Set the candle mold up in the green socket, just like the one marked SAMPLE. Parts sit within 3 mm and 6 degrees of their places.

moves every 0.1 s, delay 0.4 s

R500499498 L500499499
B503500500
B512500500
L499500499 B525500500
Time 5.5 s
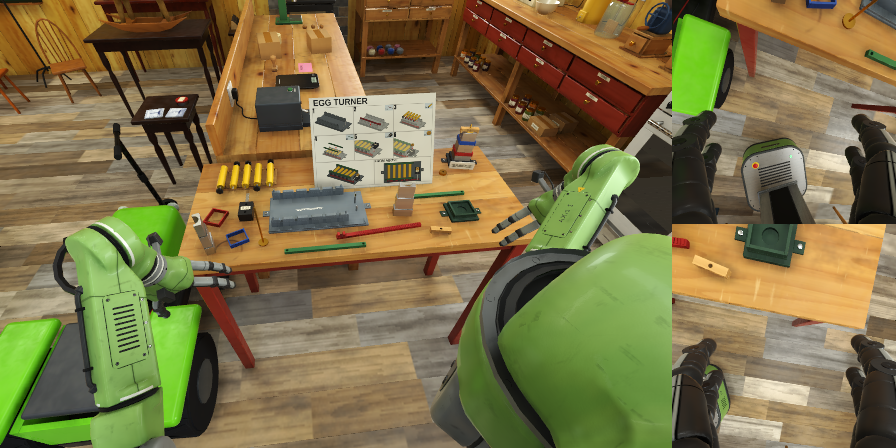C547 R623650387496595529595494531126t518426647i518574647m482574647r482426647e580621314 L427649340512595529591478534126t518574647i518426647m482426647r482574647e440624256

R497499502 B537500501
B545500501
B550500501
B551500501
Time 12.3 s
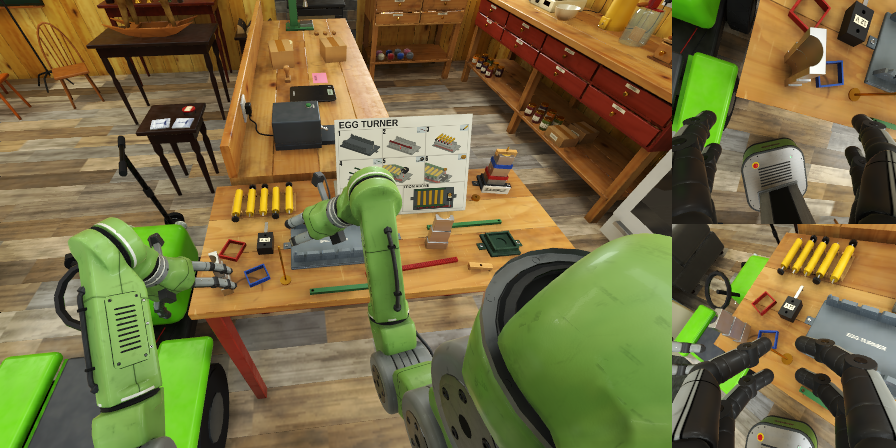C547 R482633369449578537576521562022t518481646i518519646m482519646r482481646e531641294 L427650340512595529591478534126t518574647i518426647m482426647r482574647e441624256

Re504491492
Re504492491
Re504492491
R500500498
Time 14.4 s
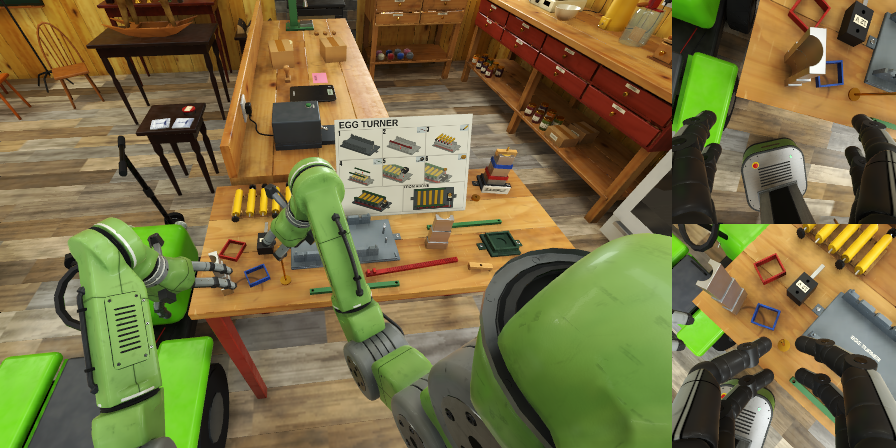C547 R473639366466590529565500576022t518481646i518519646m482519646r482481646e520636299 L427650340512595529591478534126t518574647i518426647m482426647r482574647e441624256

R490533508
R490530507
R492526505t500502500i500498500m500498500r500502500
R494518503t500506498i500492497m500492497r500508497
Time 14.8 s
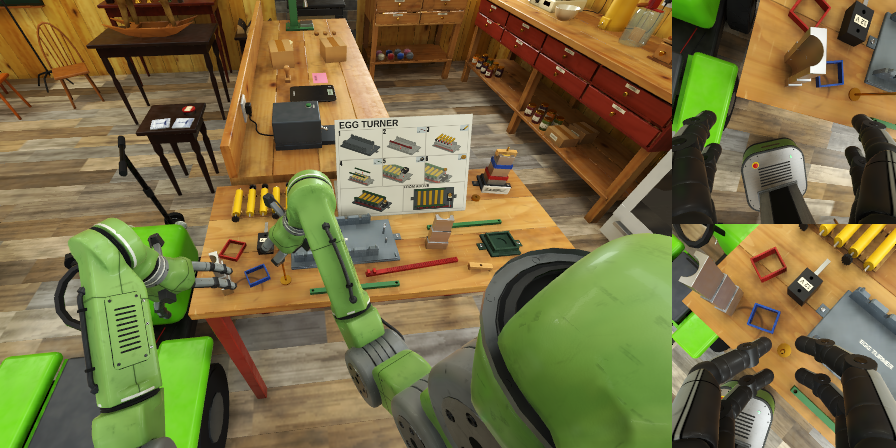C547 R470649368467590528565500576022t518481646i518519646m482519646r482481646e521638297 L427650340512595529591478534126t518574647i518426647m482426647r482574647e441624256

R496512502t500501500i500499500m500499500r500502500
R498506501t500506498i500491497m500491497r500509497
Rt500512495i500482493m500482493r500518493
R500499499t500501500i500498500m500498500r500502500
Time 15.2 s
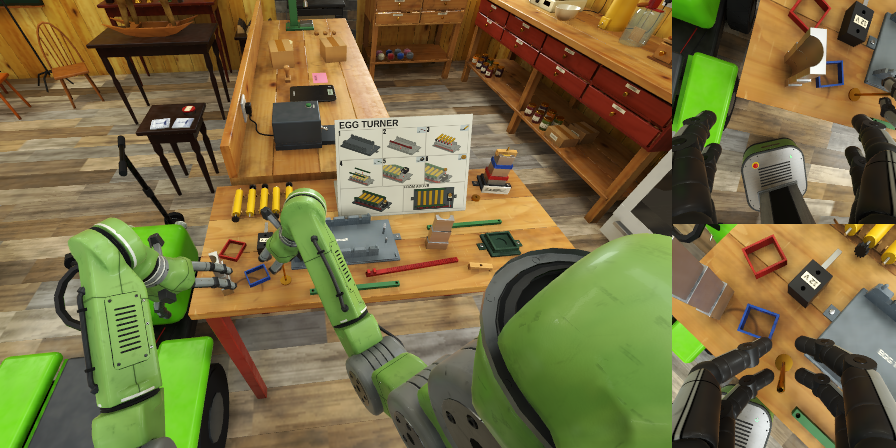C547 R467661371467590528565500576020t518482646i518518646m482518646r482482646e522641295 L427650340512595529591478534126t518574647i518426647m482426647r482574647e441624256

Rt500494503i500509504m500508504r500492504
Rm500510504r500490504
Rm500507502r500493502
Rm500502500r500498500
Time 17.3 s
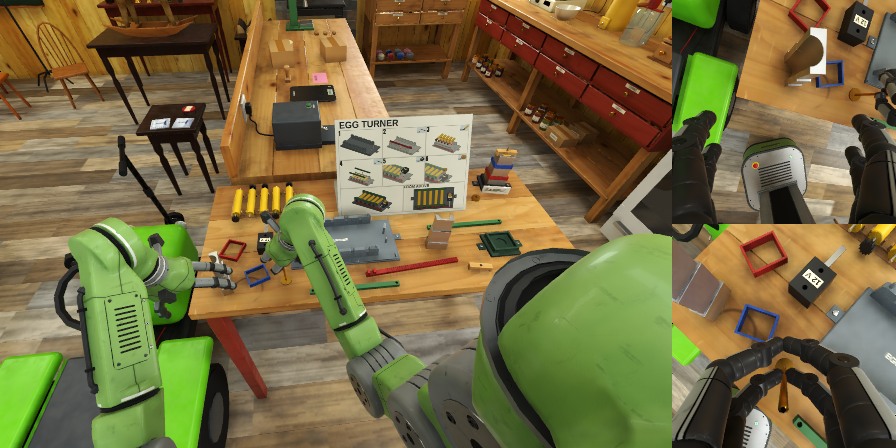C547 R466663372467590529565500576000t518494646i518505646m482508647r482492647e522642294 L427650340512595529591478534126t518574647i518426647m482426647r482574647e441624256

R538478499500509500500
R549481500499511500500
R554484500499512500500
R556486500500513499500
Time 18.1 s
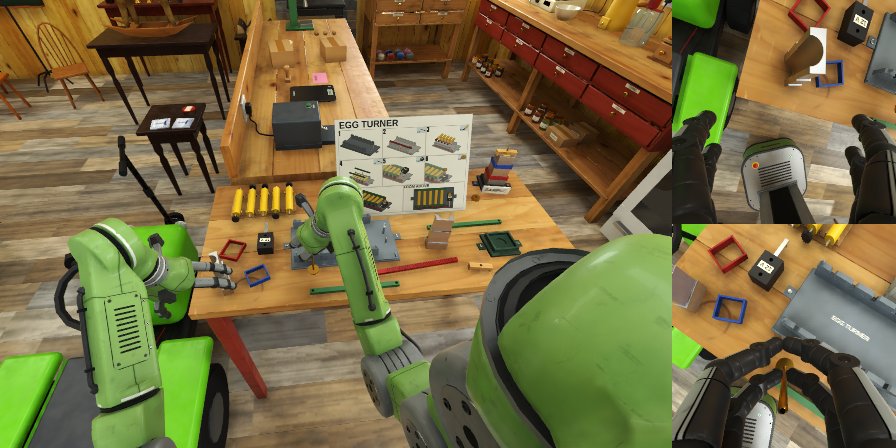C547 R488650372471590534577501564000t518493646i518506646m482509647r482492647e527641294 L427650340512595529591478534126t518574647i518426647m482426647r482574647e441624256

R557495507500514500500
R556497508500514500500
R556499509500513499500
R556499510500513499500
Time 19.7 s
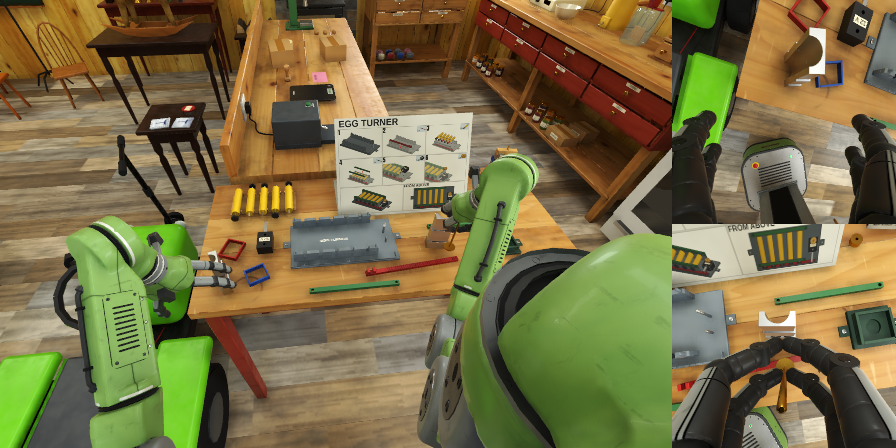C547 R581645388501590544600501496000t518493646i518506646m482509647r482492647e554635303 L427649340512595529591478534126t518574647i518426647m482426647r482574647e440623256

R552505519501507499500
R551504520501506499500
R544508516501506499500
R530515511
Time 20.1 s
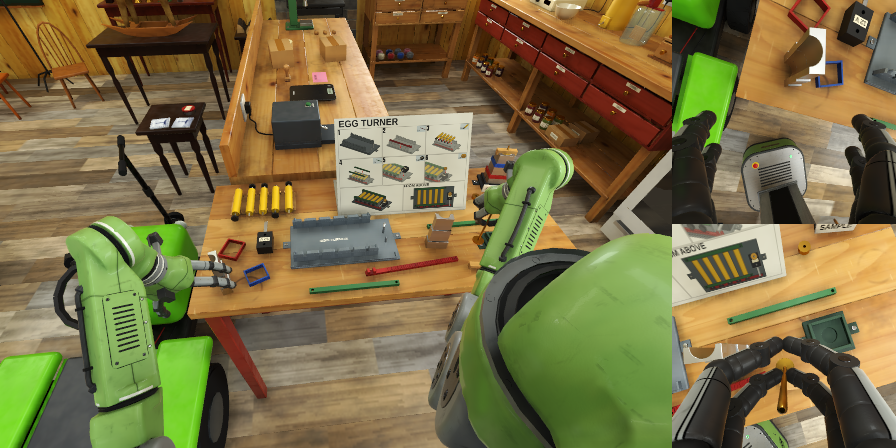C547 R603647395507590543599501483000t518493646i518506646m482509647r482492647e564629309 L427649340512595529591478534126t518574647i518426647m482426647r482574647e440623255

R516520506501502498500
R506519502
R500512500
R498506499
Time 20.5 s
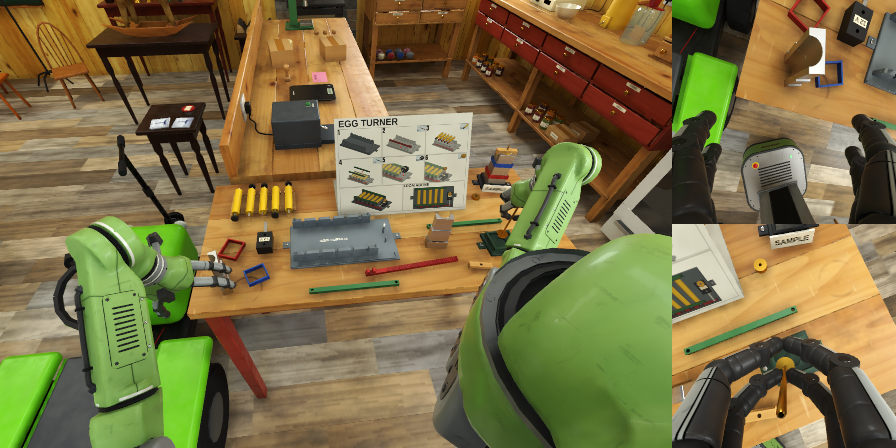C547 R623650402510590542597501475000t518493646i518506646m482509647r482492647e574620316 L427649340512595529591478534126t518574647i518426647m482426647r482574647e440623255

hold
hold
hold
hold
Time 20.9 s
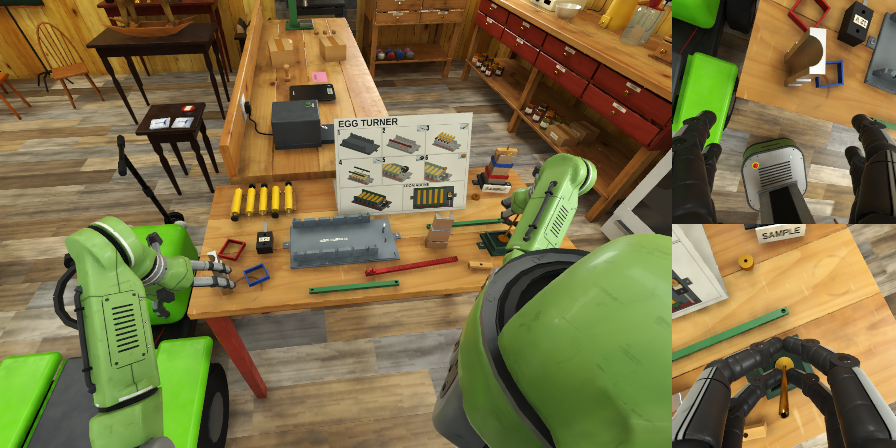C547 R626657404511590542597500474000t518493646i518506646m482509647r482492647e575620316 L427649340512595529591478534126t518574647i518426647m482426647r482574647e440623255

hold
R499497498
hold
hold
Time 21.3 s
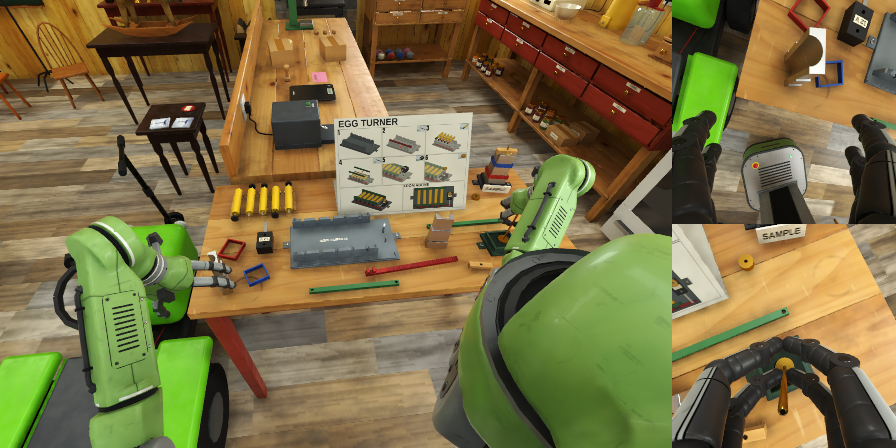C547 R626657404512590542597500474000t518493646i518506646m482509647r482492647e575621316 L427649340512595529591478534126t518574647i518426647m482426647r482574647e440623255

hold
hold
hold
R498499498
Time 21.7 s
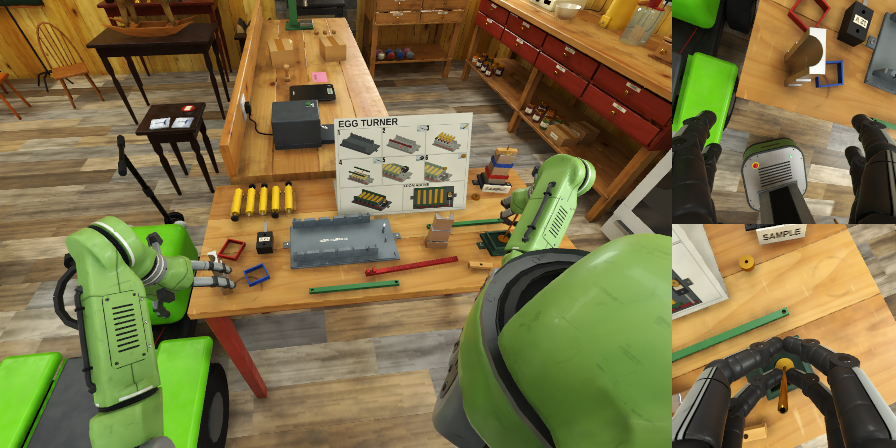C547 R626657404512590542597500474000t518493646i518506646m482509647r482492647e575621316 L427649340512595529591478534126t518574647i518426647m482426647r482574647e440623255

R497500498
R497500498
hold
hold
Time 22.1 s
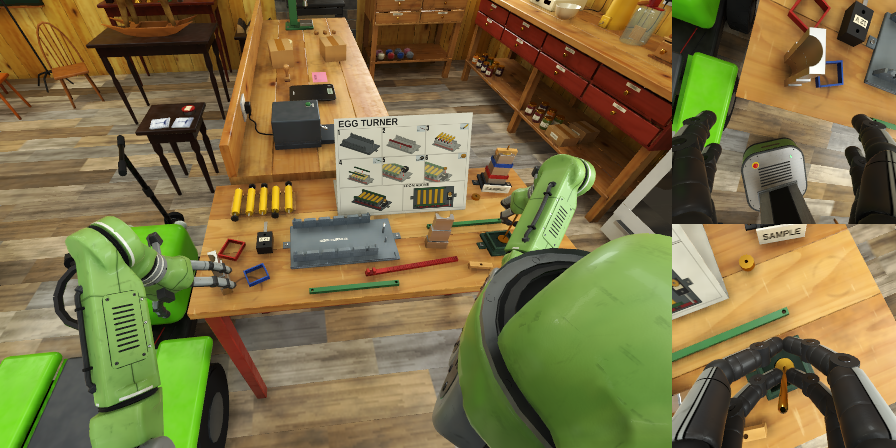C547 R625657404512590542597500474000t518493646i518506646m482509647r482492647e575621316 L427649340512595529591478534126t518574647i518426647m482426647r482574647e440623255

hold
R500500498
R500501498
R500502498
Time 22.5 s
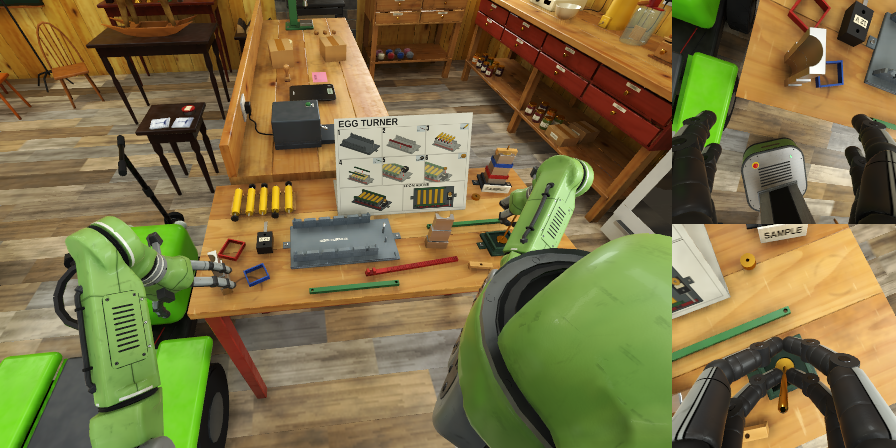C547 R625657404512590542597500474000t518493646i518506646m482509647r482492647e574621316 L427649340512595529591478534126t518574647i518426647m482426647r482574647e440623255

R500503499
R500504499
R499504499
hold
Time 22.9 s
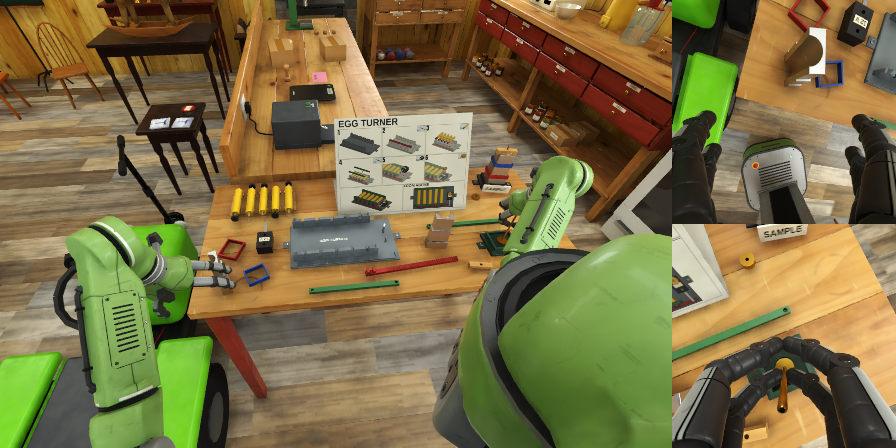C547 R625658403512590542597500474000t518493646i518506646m482509647r482492647e574621316 L427649340512595529591478534126t518574647i518426647m482426647r482574647e440623255

hold
hold
hold
hold
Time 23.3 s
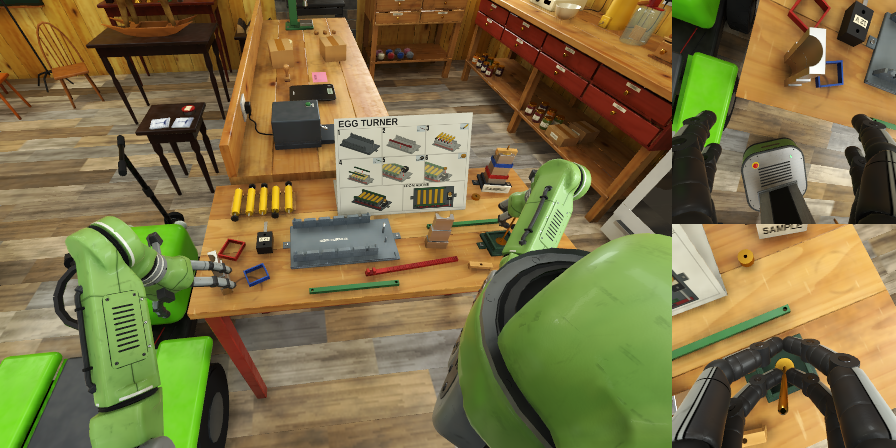C547 R625660404512590542597500474000t518493646i518506646m482509647r482492647e574622316 L427649340512595529591478534126t518574647i518426647m482426647r482574647e440623255

R500500499
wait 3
Rt500499500i500500499m500498499r500502499
Rt500494500i500507500m500504499r500496499
Rt500491501i500511501m500508500r500491500
Rt500492501i500510501m500508500r500491500
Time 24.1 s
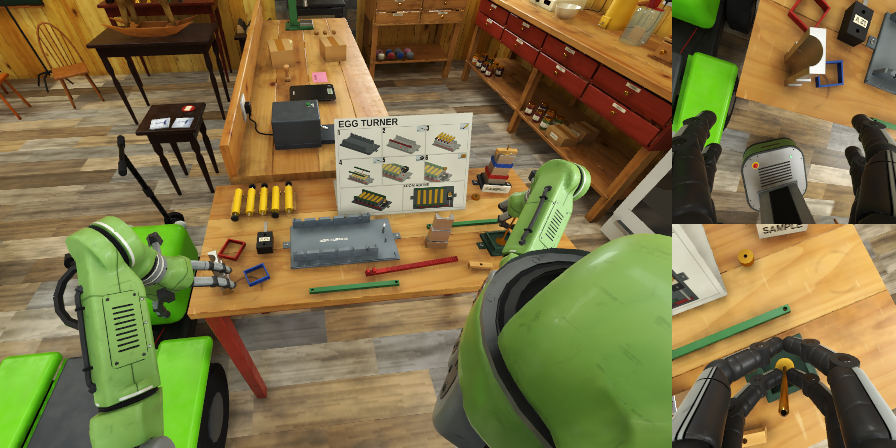C547 R625660404512590542597500474000t518493646i518506646m482509647r482492646e574622316 L427649340512595529591478534126t518574647i518426647m482426647r482574647e440623256

Rr500494501
hold
hold
hold
hold
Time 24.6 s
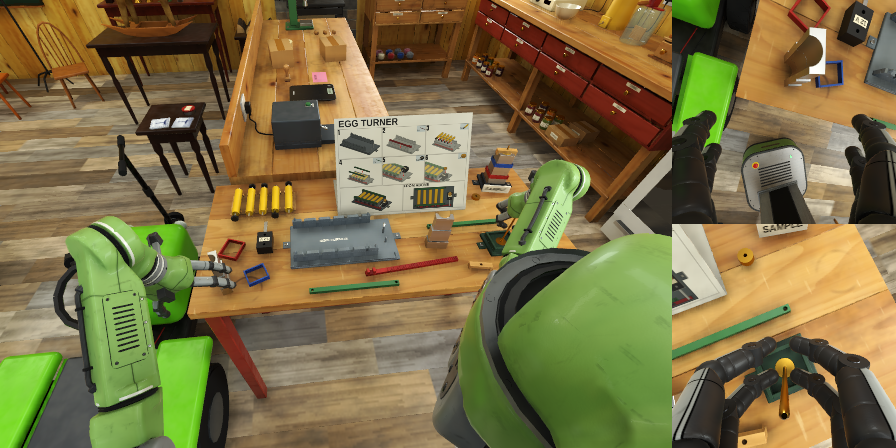C547 R625661404512590542597500474015t518484647i518515647m482515646r482485646e574622316 L427649340512595529591478534126t518574647i518426647m482426647r482574647e440623255

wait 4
R498496491t500496500i500504500m500503500r500497500
R496493484
R494489477m500503500r500497500
R493486473501500500500i500502500m500502500r500498500
R494480469505499500500t500494500i500507500m500507500r500493500
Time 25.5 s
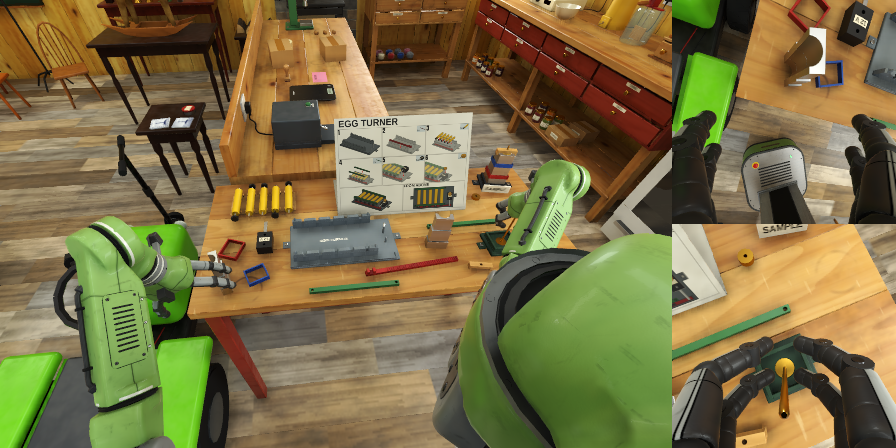C547 R625660404512590542597500474019t518483647i518517647m482518646r482482647e574622316 L427649340512595529591478534126t518574647i518426647m482426647r482574647e440623255

R495474469509497499500t500488500i500512500m500512500r500488500
R493471473513496498500t500484500i500516500m500516500r500484500
R486473480516495498500t500484500i500516500m500516500r500484500
R471482491517495498500
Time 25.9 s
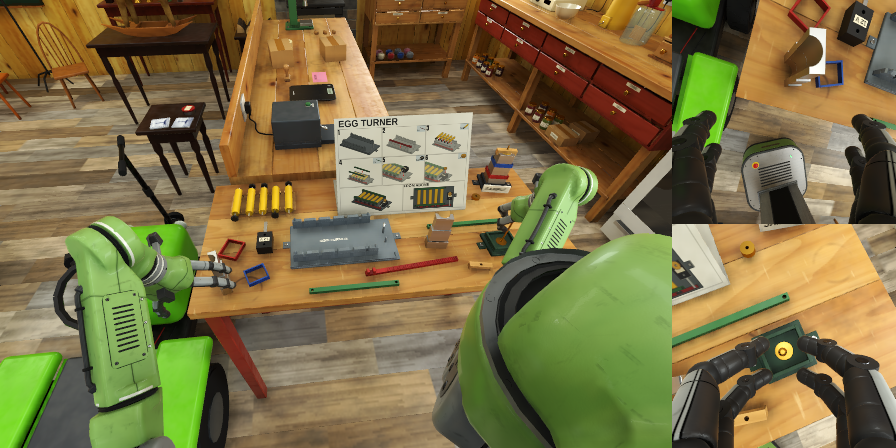C547 R623657396512590543597499474026t518479647i518521647m482521646r482479647e572626310 L427649340512595529591478534126t518574647i518426647m482426647r482574647e440623255

R458491500517495498500
R449498506517494498500m500503500
R446500508517494498500
R446501508517495497500
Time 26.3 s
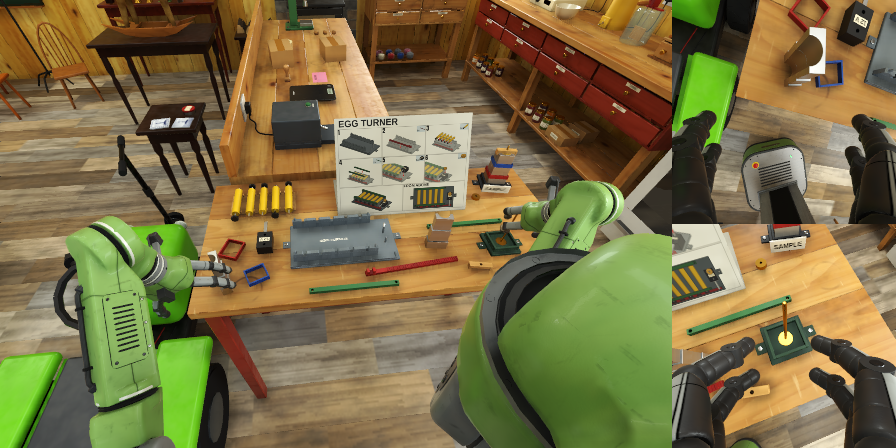C547 R619646386512581558598501479059t518462647i518537647m482536647r482464647e568634299 L427649340512595529591478534126t518574647i518426647m482426647r482574647e440623256

R448501507517495497500
R453500506516495498500
R459500505514496498500
R469500504511497499500
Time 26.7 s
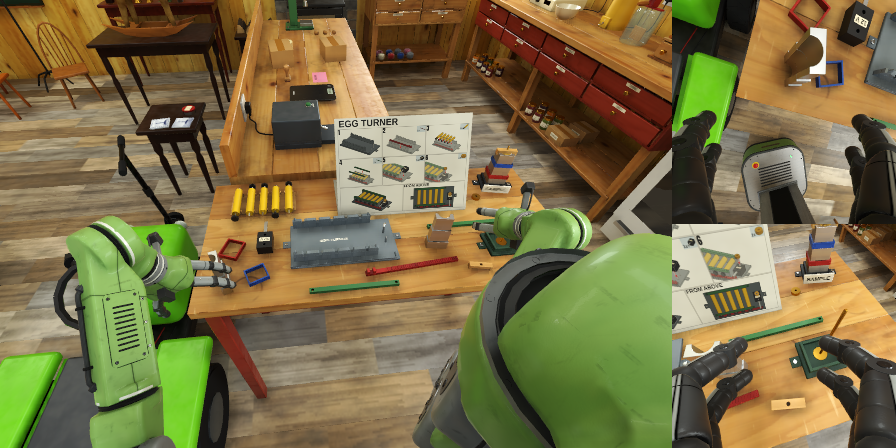C547 R601644388509564576599502486069t518457647i518542647m482542647r482458647e555642287 L427649340512595529591478534126t518574647i518426647m482426647r482574647e440623256

R480500502508497499500
R490500501
hold
hold
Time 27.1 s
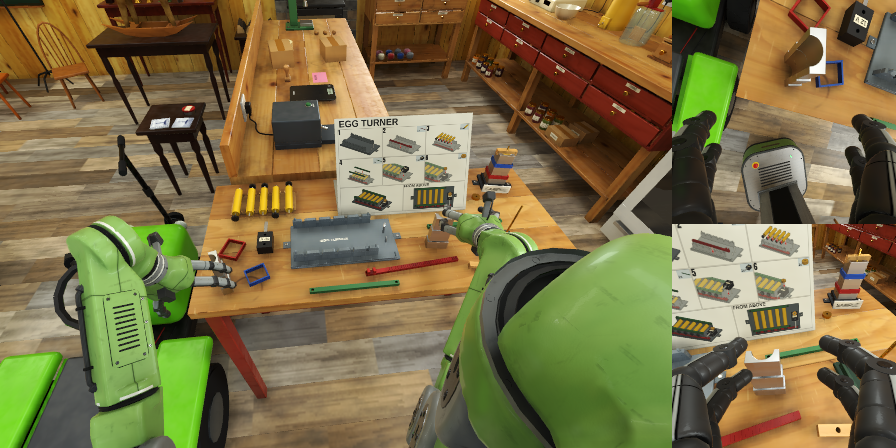C547 R581644392507547588600500492069t518457647i518542647m482543647r482458647e544647275 L427649341512595529591478534126t518574647i518426647m482426647r482574647e440623256

hold
R500505500
R500512502
R500522504
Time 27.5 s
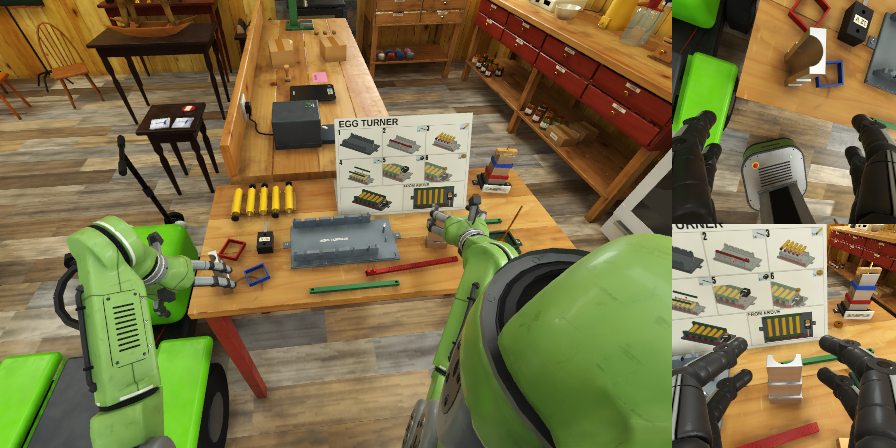C547 R576644393505541591600500495069t518457647i518542647m482543647r482458647e541648272 L427649341512595529591478534126t518574647i518426647m482426647r482574647e440623256

R500528506
R500534507
R500535508
R500532507
